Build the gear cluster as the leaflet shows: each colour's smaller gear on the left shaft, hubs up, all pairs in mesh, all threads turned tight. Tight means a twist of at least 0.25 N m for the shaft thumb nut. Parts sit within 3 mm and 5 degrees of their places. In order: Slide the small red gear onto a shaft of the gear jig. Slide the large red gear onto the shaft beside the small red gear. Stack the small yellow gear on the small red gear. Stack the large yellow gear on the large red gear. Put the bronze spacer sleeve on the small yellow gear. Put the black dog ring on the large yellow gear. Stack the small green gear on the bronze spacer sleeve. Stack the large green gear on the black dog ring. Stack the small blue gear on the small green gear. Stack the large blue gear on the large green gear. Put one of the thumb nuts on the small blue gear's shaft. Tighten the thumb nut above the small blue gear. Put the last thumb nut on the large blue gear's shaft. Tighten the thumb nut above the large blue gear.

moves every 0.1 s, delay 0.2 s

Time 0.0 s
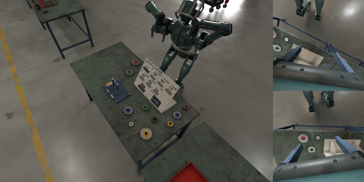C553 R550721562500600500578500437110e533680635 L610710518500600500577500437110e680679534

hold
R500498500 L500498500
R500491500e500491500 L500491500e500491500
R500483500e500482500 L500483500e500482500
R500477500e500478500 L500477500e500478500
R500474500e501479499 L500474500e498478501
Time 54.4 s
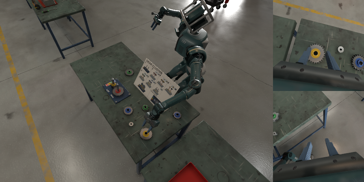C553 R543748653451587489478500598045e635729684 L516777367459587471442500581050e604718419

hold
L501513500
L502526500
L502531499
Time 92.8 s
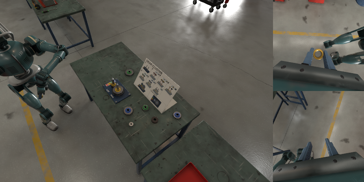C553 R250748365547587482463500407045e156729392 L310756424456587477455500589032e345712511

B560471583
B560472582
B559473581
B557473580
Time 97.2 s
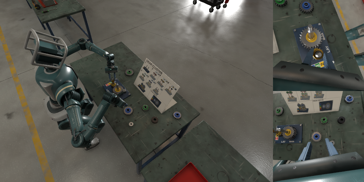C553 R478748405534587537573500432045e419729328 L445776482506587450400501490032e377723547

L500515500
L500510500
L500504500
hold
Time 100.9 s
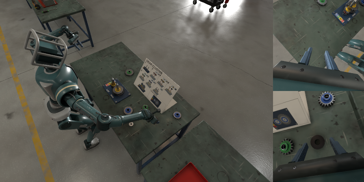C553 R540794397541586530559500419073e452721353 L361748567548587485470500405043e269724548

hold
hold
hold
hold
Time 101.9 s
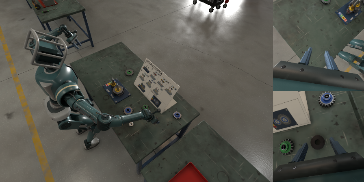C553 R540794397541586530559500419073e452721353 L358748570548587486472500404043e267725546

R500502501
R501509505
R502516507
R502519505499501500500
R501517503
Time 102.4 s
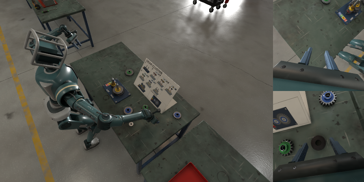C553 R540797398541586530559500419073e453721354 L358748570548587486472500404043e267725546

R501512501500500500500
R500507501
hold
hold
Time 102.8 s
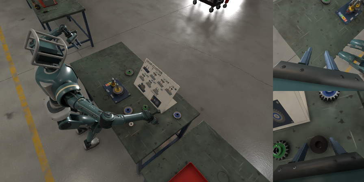C553 R541804400541587529558500419073e455724357 L358748570548587486472500404043e267725546

R500500499500500500460
R500500499500500500460
R500500500500500500460
R500500500500500500460
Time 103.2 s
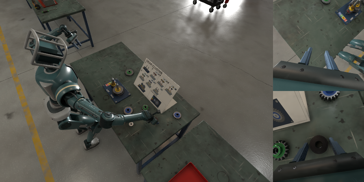C553 R540804399541587529558500419065e455724357 L358748570548587486472500404043e267725546

R500500500500500500490
R500500500500500500490
R500500500500500500490
R500495500
R499487501
R495473505
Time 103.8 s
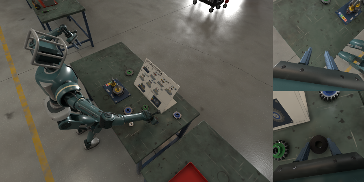C553 R540804399541587529558500419056e455724357 L358748570548587486472500404043e267725546

R489461510 L499500500
R482457515
R475458521
R470463526
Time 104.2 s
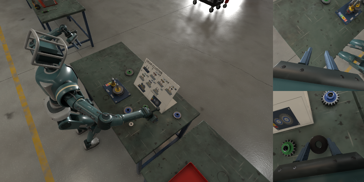C553 R538793401541587529559500419056e452720353 L358748570548587486472500404043e267725546

R467467529
R465471531
R463475532
R462478533
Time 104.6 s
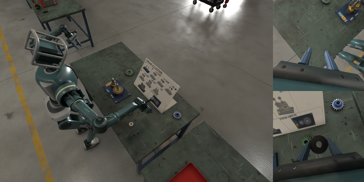C553 R525777412541587529558500419056e447718347 L357748570548587486472500404043e267725546

R461479534e502493503
R460482534e505491507
R460484534e508491510
R460486534500500500500e510490513
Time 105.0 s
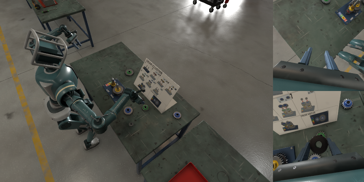C553 R508767427541587529559500419056e447716346 L358748570548587486472500404043e267724546

R460487534e513488519 L500499500
R459489534e514486522
R458492535e516485528
R459495535501500500500e516484532
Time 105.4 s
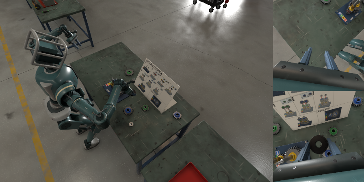C553 R488760444541587529558499419056e453710355 L357748570548587486472500404043e267725546

R459498535e516483537
R460502534e515484542
R463506532
R472508524
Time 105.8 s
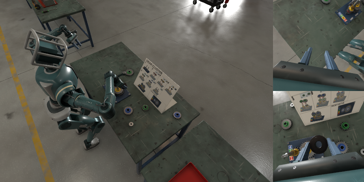C553 R472758457541587529559500419056e458704366 L358748570548587486472500404043e267725546

R482507515
R490504507
hold
R500499501
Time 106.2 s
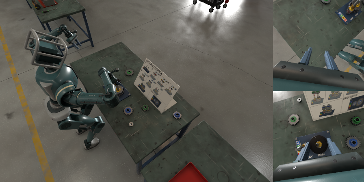C553 R459762468540587529559500419056e463701383 L357748570548587486472500404043e267725546

hold
hold
R499502502
R497506505
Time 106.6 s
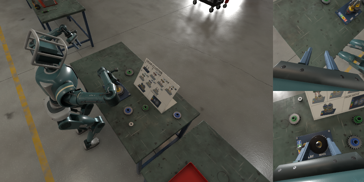C553 R458762469540587529559500419056e463701383 L357748570548587486472500404043e267725546

R496509505
R498509502
R500507500
R500507499
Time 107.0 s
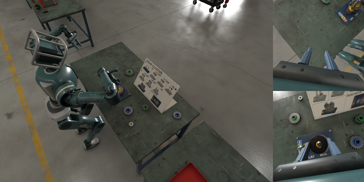C553 R457765470540587529558500419056e464702386 L357748570548587486472500404043e267725546

R500508499
R499509500
R499509500
R500509500
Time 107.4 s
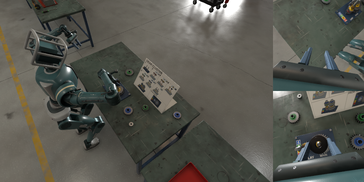C553 R457768470540587529559500419056e464704387 L357748570548587486472500404043e267725546

R500512500
R500516500
R500518500
R500518500
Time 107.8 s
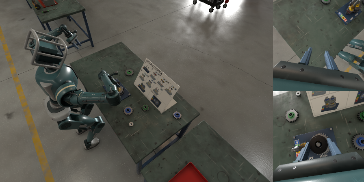C553 R457773470540587529559500419056e465707388 L357748570548587486472500404043e267725546

R500518500
R500518500
R500514500
R500509500
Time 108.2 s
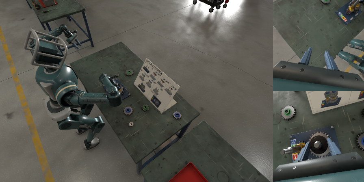C553 R457782470540587529559500419056e466711389 L357748570548587486472500404043e267725546

R500504500
hold
hold
R500501499500500500511
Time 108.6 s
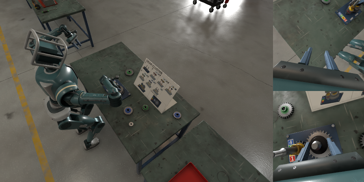C553 R457786470540587529559500419056e466714390 L357748570548587486472500404043e267725546

hold
hold
hold
R500498500
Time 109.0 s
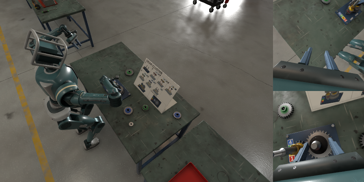C553 R457786470541587529559500419067e466714390 L357748570548587486472500404043e267725546

R500492501
R503483501
R510471502
R520465503e496481488
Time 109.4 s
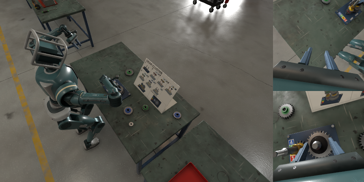C553 R457784470540587529559500419067e466714390 L357748570548587486472500404043e267725546

R533470502e495484486
R543481499
R548494494
R549505487
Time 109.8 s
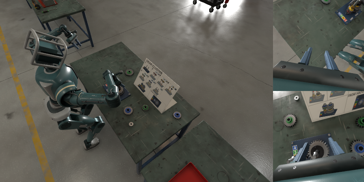C553 R469771471541587529559500419067e465707385 L357748570548587486472500404043e267725546

R546513480
R542517475500500500483
R538519469e493508478
R534520465
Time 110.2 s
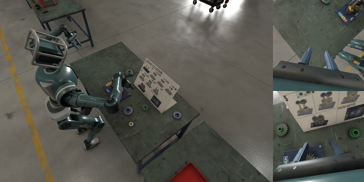C553 R490773465540587530559501419067e463710376 L357748570548587486472500404043e267725546

R530519464
R527520461
R526519459
R525517459
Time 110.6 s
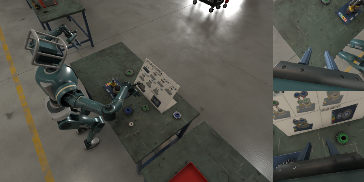C553 R505782449540587530559501419050e459714365 L357748570548587486472500404043e267725546

R526515460499500500500
R524512466
R518507478e497499497
R512503488
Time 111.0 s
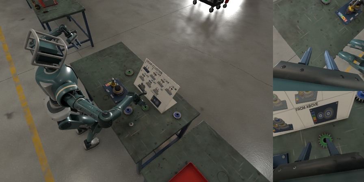C553 R516790431540587529559500419050e454718356 L357748570548587486472500404043e267725546

R506500496
R501501499
hold
R500500500
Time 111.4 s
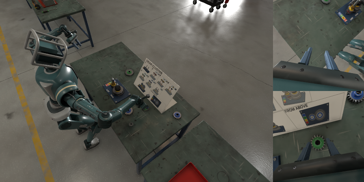C553 R521791427540587529559500419050e454718355 L357748570548587486472500404043e267725546

R500502501
R500509504
R501516507
R501519506
R500517503
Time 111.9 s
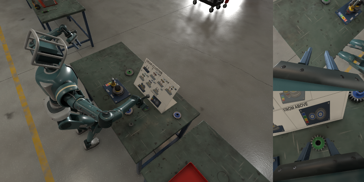C553 R521794428540587529559500419050e454719356 L357748570548587486472500404043e267725546

R500512501
R500507501
R500503500
hold
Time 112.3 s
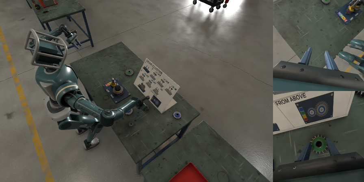C553 R521800429540587529559500419050e456720359 L357748570548587486472500404043e267725546

hold
R500500500
R500500500500500500460
R500500500500500500460
R500500500500500500460
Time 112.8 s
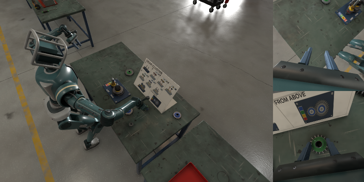C553 R521801429540587529559500419050e456721359 L357748570548587486472500404043e267725546

R500500500500500500465
hold
hold
R500498500
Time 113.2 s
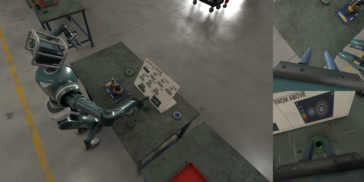C553 R521801429540587529559500419034e456721359 L357748570548587486472500404043e267725546

R500491501
R498480502
R493466506
R487457511500499500500
R479455516500498500500
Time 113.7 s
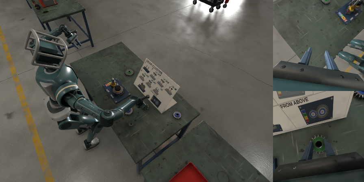C553 R520795430540587529558500419034e456720358 L358748570548587486472500404043e267725546

R472457521501498499500e496490495
R469463524501498499500e499489500
R466467527500498500500e502490504
R463471529500498500500e505491510
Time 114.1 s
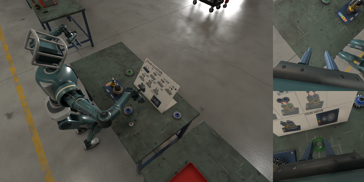C553 R510776437540586530561500420034e453716355 L358748570548587486472500404043e267725546

R461474530501498500500e506487513
R459476531501498500500e508488517
R460480530500498500500e509487520
R459483531e510484524
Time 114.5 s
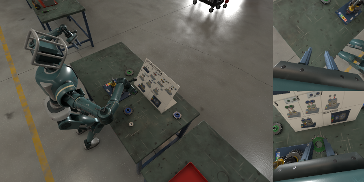C553 R493764450539586531563500422034e455711358 L357748570548587486472500404043e267725546

R458484532500498500500
R457486532
R457490532501498500500
R457494532501498500500e507484541
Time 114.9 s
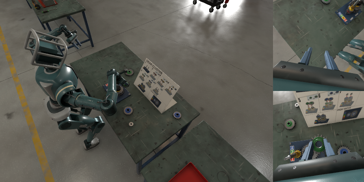C553 R475757464538587532565499424034e459704369 L357748570548587486472500404043e267725546

R458498532500498500500e505483545
R460503530500498500500e503489546
R465507526e502495542
R475508518501499500500e500498531
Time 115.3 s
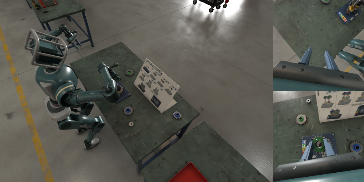C553 R456756478538587533567499426034e463697388 L357748570548587486472500404043e267725546

R486506510e500499517
R495503504
R499500501
hold
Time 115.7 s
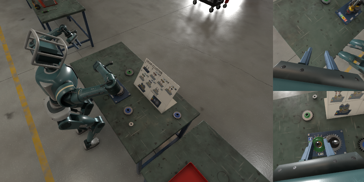C553 R446759485537586534568500426034e463696402 L358748570548587486472500404043e267725546

hold
R499500500
R497503503500499500500
R496507505
R498508504
R499507501
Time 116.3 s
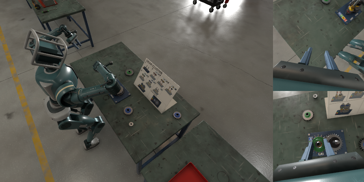C553 R446760485537587534568500427034e463697403 L357748570548587486472500404043e267725546

R499507499
R500508499
R500508500
R500508500
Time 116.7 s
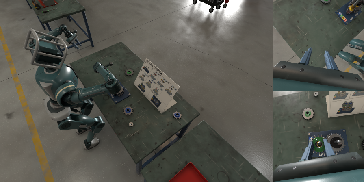C553 R445764486537586534568500427034e464699405 L357748570548587486472500404043e267725546

R500509500
R499511500
R500513500
R500516500
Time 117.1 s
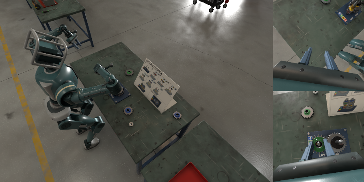C553 R445768486537587534568500427034e465701406 L357748570548587486472500404043e267725546

R499517499
R499516499
R500512500
R500507500
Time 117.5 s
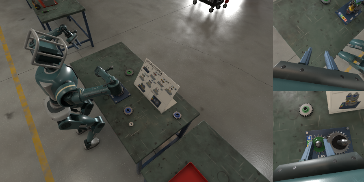C553 R445775486537587534568500427034e465705408 L357748570548587486472500404043e267725546

hold
R499501499
hold
hold
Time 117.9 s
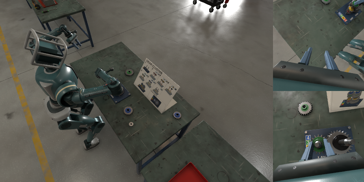C553 R445779486537586534568500427034e466708408 L357748570548587486472500404043e267725546

R500499500500500500500
hold
hold
hold
R500500500500500500511
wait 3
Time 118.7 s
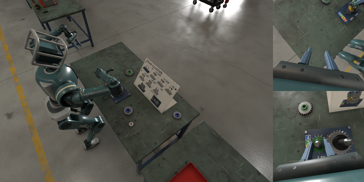C553 R445778486537586534568499427038e466708408 L357748570548587486472500404043e267725546

R500499500500500500505
R500494501500500501500
R502489503
R510484513
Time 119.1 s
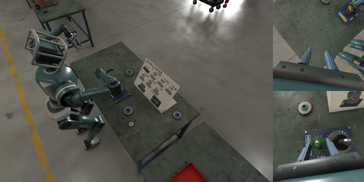C553 R445778486537586534568499427050e466708408 L357748570548587486472500404043e267725546

R518484524500499500500
R523494532500498500500
R527507536500498500500e497505521
R528515538500498500500e497509523
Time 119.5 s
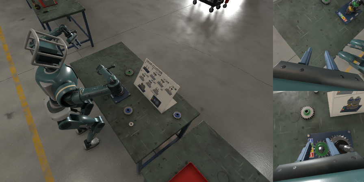C553 R449772492536587535569500427050e465705409 L357748570548587486472500404043e267725546

R527519537500498500500e496514525
R526520536500498500500e495517526
R526520535500498499500e493518528
R526520536500498499500e491518527
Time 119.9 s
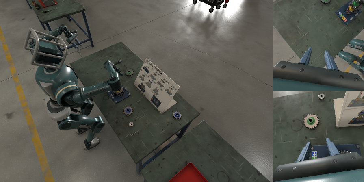C553 R463779510535587535571500430050e463711423 L357748570548587486472500404043e267725546

R526520536500498500500e488519531
R526518535
R524515532501498500500
R517510524
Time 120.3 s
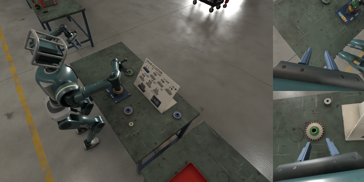C553 R473786525534587536573500432050e459717433 L357748570548587486472500404043e267725546

R511505515
R505502507500500499500
hold
hold
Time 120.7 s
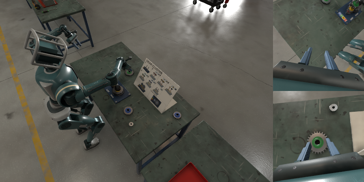C553 R481790536533587537574501433050e454724443 L357748570548587486472500404043e267725546

hold
hold
hold
R499508503
R498517506
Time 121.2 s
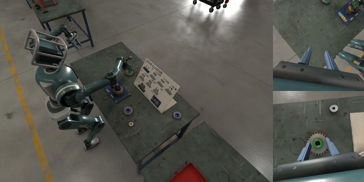C553 R481791536534587537574500433050e453724443 L357748570548587486472500404043e267725546

R497521506
R498520503
R499514501
R500509500
